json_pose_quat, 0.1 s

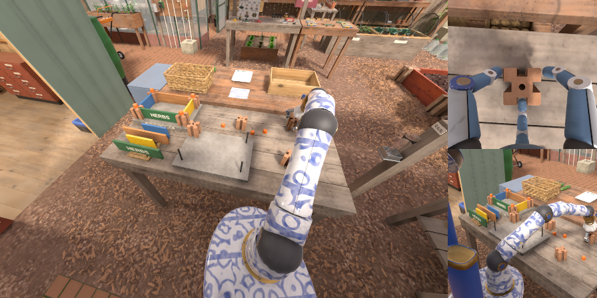R 690 -330 60, 42 -10 -90, -64 -73 -22, 77, tips 0 -47 146, 40 23 147, -41 23 147. Base. Camera 17 146 642, 64 -4 -77, -7 -100 0
{"arm": {"position": [0.690, -0.330, 0.060], "rotation": [0.031, -0.904, 0.364, -0.222], "gripper": 0.077, "thumb": [0.000, -0.047, 0.146], "index": [0.040, 0.023, 0.147], "middle": [-0.041, 0.023, 0.147]}, "base": [0.000, 0.000, 0.000]}

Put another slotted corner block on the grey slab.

{"arm": {"position": [0.689, -0.330, 0.060], "gripper": 0.061, "thumb": [0.000, -0.036, 0.146], "index": [0.032, 0.018, 0.147], "middle": [-0.032, 0.018, 0.147]}}
